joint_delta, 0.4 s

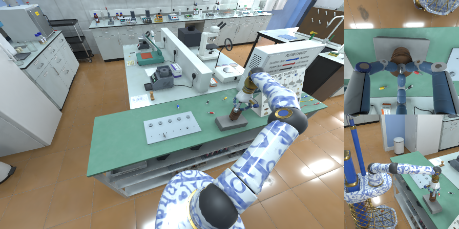R joints 61 61 61 60 -50 83 -81, 547 -339 150, 0 0 -100, 34 94 0, 20, tips 0 -19 132, 16 9 132, -15 8 132. Torso joints 509. Base. Camera 19 143 732, 67 -7 -74, -10 -99 0

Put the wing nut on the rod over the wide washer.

R499460511509525526514515t500494500i505503500m493504500 B500500500
